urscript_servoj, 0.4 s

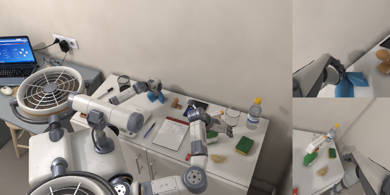R joints 99 16 -81 84 -117 88 -113, 531 9 232, 0 0 -100, 100 0 0, 96, tips 15 -12 123, 21 106 124, 4 106 125, -13 107 122, -28 104 102. L joints -15 56 27 98 25 -53 39, 427 561 75, 26 23 -94, -73 -59 -35, 0, tips 16 -41 123, 23 -54 125, 6 -53 125, -10 -42 58, -22 -41 52. Torso joints 485. Camera 95 -703 1303, 14 70 -70, 95 -29 -10
servoj([1.7312, 0.2709, -1.4189, 1.4670, -2.0354, 1.5342, -1.9736]) # right
rq_move(0) # right
set_thumb([0.015, -0.012, 0.123]) # right
set_index([0.021, 0.106, 0.124]) # right
set_middle([0.004, 0.106, 0.125]) # right
set_ring([-0.013, 0.107, 0.122]) # right
set_little([-0.028, 0.104, 0.102]) # right
servoj([-0.2679, 0.9737, 0.4695, 1.7058, 0.4345, -0.9299, 0.6733]) # left
rq_move(255) # left
set_thumb([0.016, -0.041, 0.123]) # left
set_index([0.023, -0.054, 0.125]) # left
set_middle([0.006, -0.053, 0.125]) # left
set_ring([-0.010, -0.042, 0.058]) # left
set_little([-0.022, -0.041, 0.052]) # left
set_torso([0.485])

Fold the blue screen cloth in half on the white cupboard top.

servoj([-0.2664, 0.9745, 0.4673, 1.7039, 0.4366, -0.9315, 0.6722]) # left
set_thumb([0.016, -0.040, 0.124]) # left
set_index([0.024, -0.053, 0.125]) # left
set_middle([0.006, -0.054, 0.125]) # left
set_ring([-0.010, -0.041, 0.062]) # left
set_little([-0.021, -0.040, 0.056]) # left
